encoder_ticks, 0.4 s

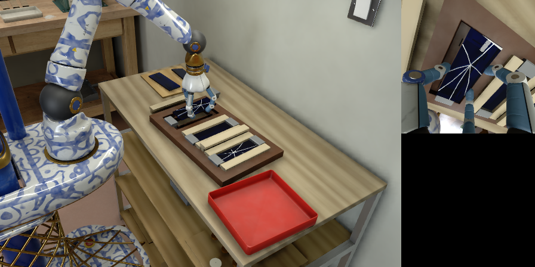R joints -29 28 -44 112 28 47 58, 491 -48 895, 6 0 -100, 2 -100 0, 65, tips 0 -45 146, 32 23 146, -31 22 146. Torso joints 486. Base. Camera -147 -930 1592, 48 64 -59, 81 -58 3
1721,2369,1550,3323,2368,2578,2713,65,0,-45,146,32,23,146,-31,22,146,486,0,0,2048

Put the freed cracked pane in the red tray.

1788,2341,1499,3296,2347,2647,2636,50,0,-31,143,26,14,144,-24,14,144,486,0,0,2048
